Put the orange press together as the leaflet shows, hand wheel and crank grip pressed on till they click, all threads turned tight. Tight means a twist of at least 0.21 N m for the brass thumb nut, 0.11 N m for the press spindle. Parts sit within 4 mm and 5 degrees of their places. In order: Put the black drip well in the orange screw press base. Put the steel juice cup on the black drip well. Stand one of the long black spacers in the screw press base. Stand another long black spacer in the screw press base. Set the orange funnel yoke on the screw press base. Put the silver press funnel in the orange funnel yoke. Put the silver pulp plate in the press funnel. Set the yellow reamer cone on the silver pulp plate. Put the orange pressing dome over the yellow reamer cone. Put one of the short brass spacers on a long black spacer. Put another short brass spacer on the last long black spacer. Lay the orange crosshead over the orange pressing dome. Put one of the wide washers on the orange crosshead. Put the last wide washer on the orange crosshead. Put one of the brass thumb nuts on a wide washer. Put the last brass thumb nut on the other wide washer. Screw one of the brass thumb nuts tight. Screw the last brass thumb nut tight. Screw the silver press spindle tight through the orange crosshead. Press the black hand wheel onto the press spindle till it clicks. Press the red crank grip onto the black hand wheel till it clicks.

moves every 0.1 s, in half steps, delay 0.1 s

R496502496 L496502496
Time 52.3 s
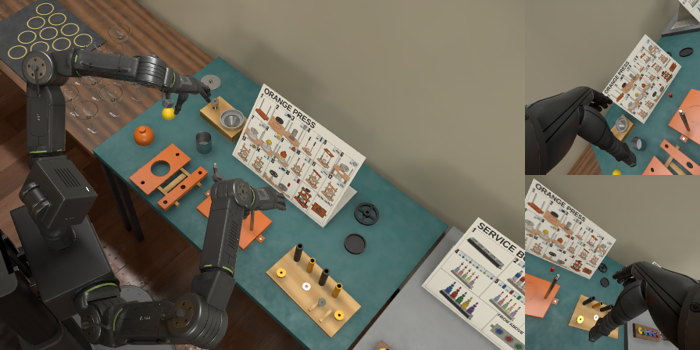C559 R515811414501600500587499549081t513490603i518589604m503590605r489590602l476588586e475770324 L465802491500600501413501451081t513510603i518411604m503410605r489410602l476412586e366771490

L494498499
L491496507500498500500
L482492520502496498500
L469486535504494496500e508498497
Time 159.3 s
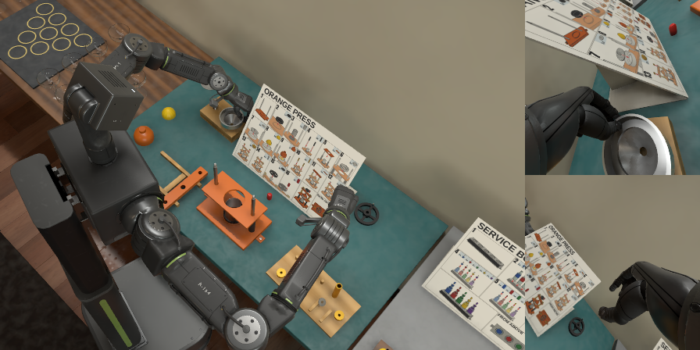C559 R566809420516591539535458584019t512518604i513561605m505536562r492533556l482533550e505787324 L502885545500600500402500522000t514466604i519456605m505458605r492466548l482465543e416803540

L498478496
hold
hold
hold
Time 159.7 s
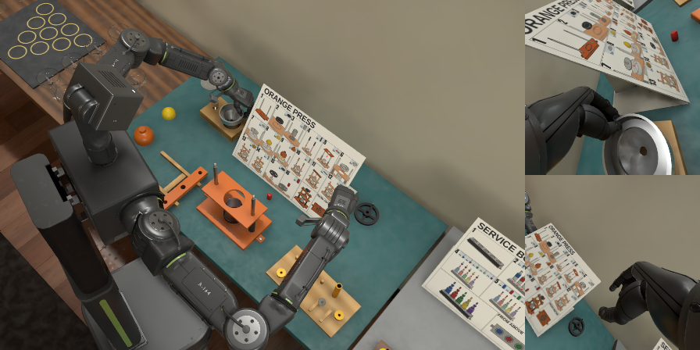C559 R566809420516591539535458584019t512518604i513561605m505536562r492533556l482533550e505787324 L502880545500600500402500522000t514466604i519456605m505458605r491465548l482465543e415800541

hold
L496478502
L497454510500500502500
L496418522t503466478i496518491r500499499
L495392531
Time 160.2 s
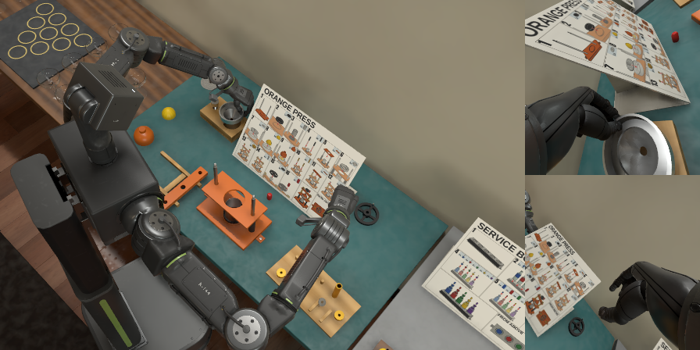C559 R566809420516591539535458584019t512518604i513561605m505536562r492533556l482533550e505787324 L502878546500600500402500522000t514466604i519456605m505458605r491465548l482465543e414799541

L493370539e483448512
L493360541e483446510
L493354535e485440507
L494352525
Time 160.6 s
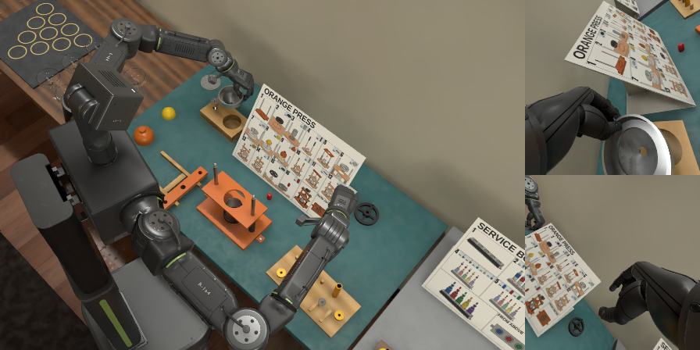C559 R566809420516591539535458584019t512518604i513561605m505536562r492533556l482533550e505787324 L501861551500600500402500522000t513466604i520456605m505458605r491465547l482465543e410792543

L494352497
L495358466
L494372430
L498390402e490444497
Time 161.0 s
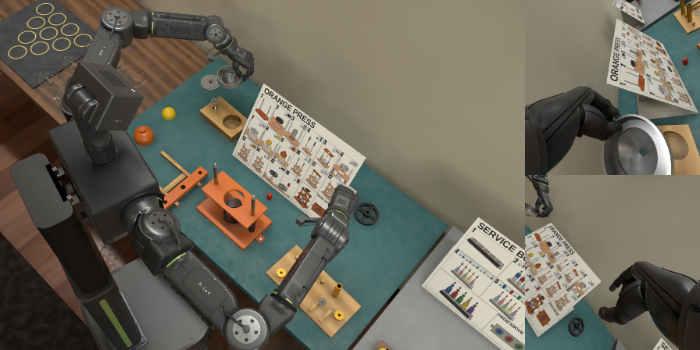C559 R566809420516591539535458584019t512518604i513561605m505536562r492533556l482533550e505787324 L501839553500600500402500522000t513466604i520456605m505458605r491465547l482465543e406783544

L502412379
L508432365
L518454354
L527474351
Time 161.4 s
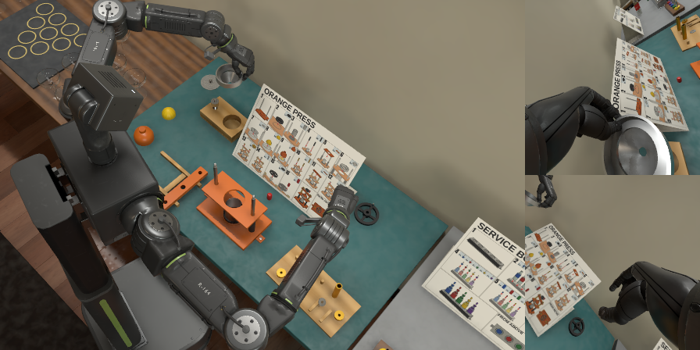C559 R566809420516591539535458584019t512518604i513561605m505536562r492533556l482533550e505787324 L501824538500600500402500522000t513466604i521456605m505458605r491465547l482465543e404774544

L539496350e573474482
L548512353
L552526357
L554532359
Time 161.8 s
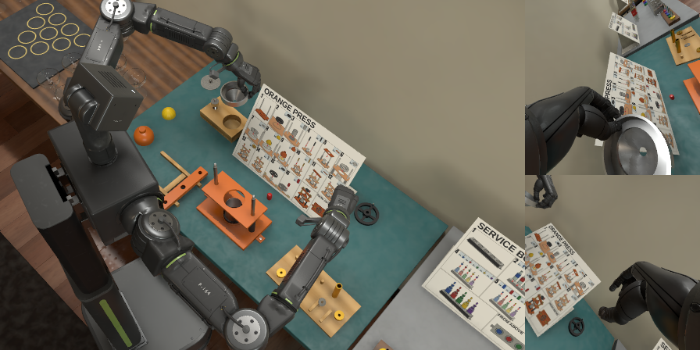C559 R566809420516591539535458584019t512518604i513561605m505536562r492533556l482533550e505787324 L506822516499600500402499522000t513466604i521456605m505458605r491465547l482465543e412770542

L554538359500500502500e609500457
L554542359e612502448
L544548360e608510445
L530554359e596518446
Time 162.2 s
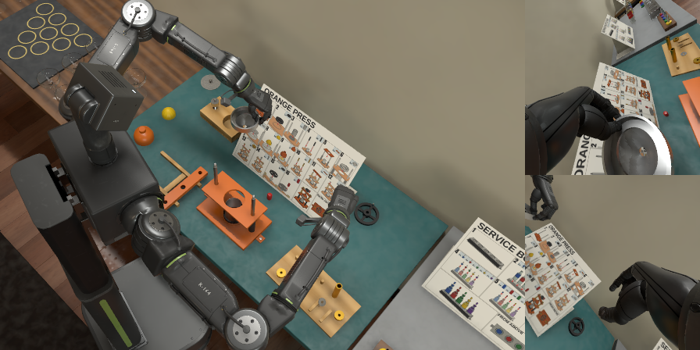C559 R566809420516591539535458584019t512518604i513561605m505536562r492533556l482533550e505787324 L515827496498600500402498522000t513466604i521456605m505458605r491465547l482465543e428768536

L508564363e582528451
L487572367e570540456
L463578375498500500500e557546463
L448584384e547554468
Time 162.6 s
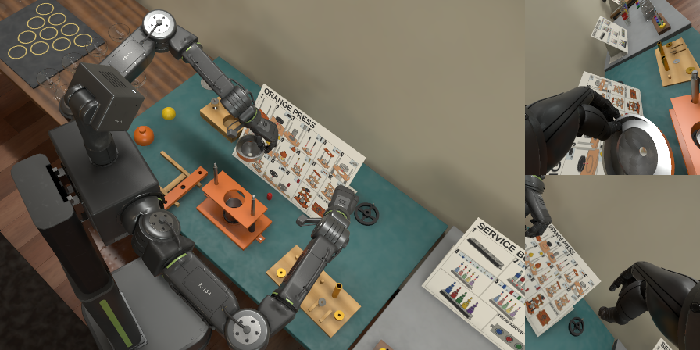C559 R566809420516591539535458584019t512518604i513561605m505536562r492533556l482533550e505787324 L518836475498600500402498521000t513466604i521456605m505458605r491465547l482465543e442771528

L441588395m497520486r500499500
L442588409
L454582432
L470572454
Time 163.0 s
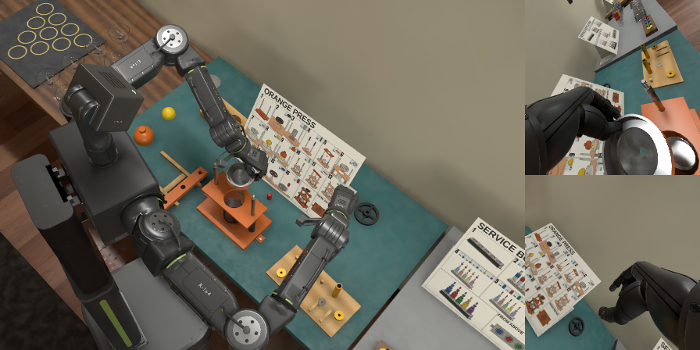C559 R566809420516591539535458584019t512518604i513561605m505536562r492533556l482533550e505787324 L511849459498600500402498521000t513467604i520456605m505458605r491464547l482465543e449780523

L484550475
hold
hold
hold
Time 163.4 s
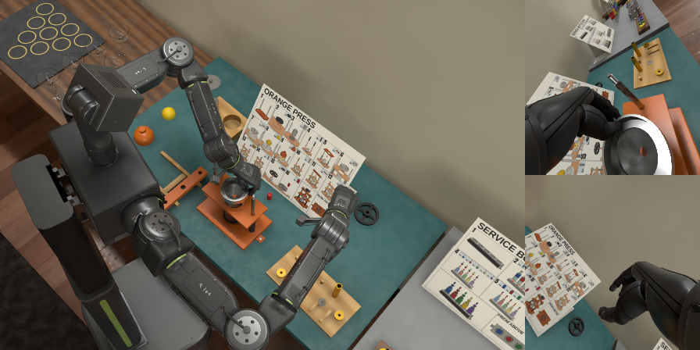C559 R566809420516591539535458584019t512518604i513561605m505536562r492533556l482533550e505787324 L507858454498600499402498521000t513467604i520456605m506458605r491464547l482465543e451787521

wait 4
L498500498
L498502498
hold
hold
hold
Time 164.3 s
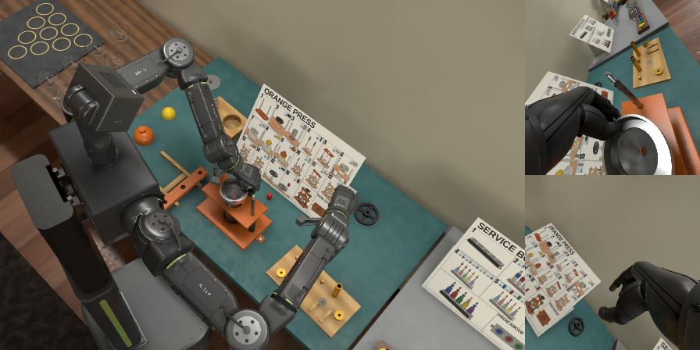C559 R566809420516591539535458584019t512518604i513561605m505536562r492533556l482533550e505787324 L507859454498600499402498521000t513467604i520456605m506458605r491464547l482465543e451788521

hold
L498510498500502502500
L498518496
L498524496
L500524496
